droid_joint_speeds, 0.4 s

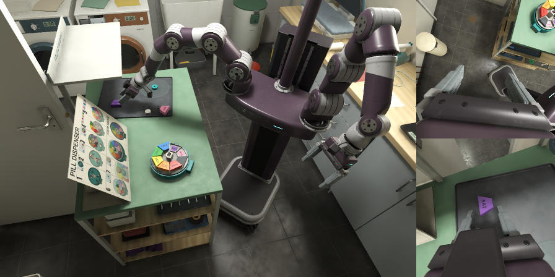R joints 72 47 40 64 -42 -20 27, 291 -735 62, 42 -57 -70, -80 -59 0, 52. L joints 32 2 -2 136 37 43 82, 350 258 308, 33 -28 -90, -64 -77 1, 94. Torso joints 795. Base. Camera 912 165 1009, -54 -30 -79, -54 84 4

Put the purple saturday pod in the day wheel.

[-0.03, 0.43, -0.46, -0.13, -0.42, 0.09, 0.44, 0.45, 0.00, 0.00, 0.00, 0.00, 0.00, 0.00, 0.00, 0.00, 0.000, 0.000, 0.000, 0.000]
